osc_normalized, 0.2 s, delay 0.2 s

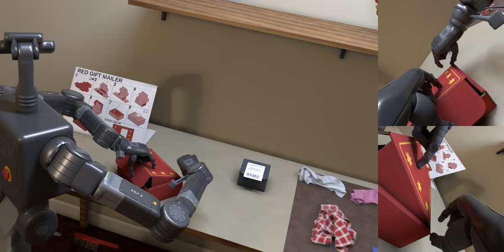R 574 -130 85, 43 33 -84, 16 89 42, 14, tips 18 27 124, 15 68 126, 7 44 74, -10 40 66, -22 39 59. L 425 -49 114, 24 -7 -97, -92 29 -25, 50, tips 15 -1 124, 17 -88 127, 6 -43 75, -10 -40 66, -21 -39 60. Base. Camera -495 -1154 1114, 63 61 -48, 74 -67 12

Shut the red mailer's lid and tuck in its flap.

[-0.003, -0.001, 0.002, 0.000, 0.000, 0.000, 0.70, 0.000, 0.000, 0.000, 0.000, 0.000, 0.000, 0.000, 0.000, 0.000, 0.000, 0.000, 0.000, 0.000, 0.000, 0.000, -0.003, -0.001, 0.001, 0.000, 0.000, 0.000, 0.02, 0.000, 0.000, 0.000, -0.003, -0.022, -0.001, 0.000, -0.007, -0.006, 0.000, 0.000, 0.000, 0.000, 0.000, 0.000, 0.000, 0.000, 0.000]
